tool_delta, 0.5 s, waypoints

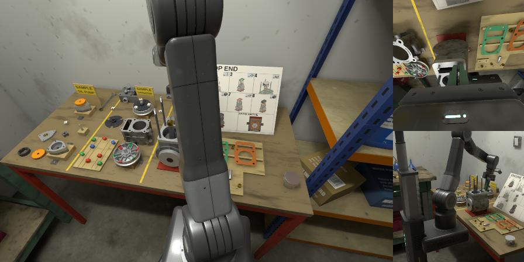R -57 500 573, -4 97 -26, 99 0 -17, 4. Base. Head 9 46. Camera 1517, 0 72 70, 100 0 0

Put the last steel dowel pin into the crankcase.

R500500505500500500496 B500500500 E499499
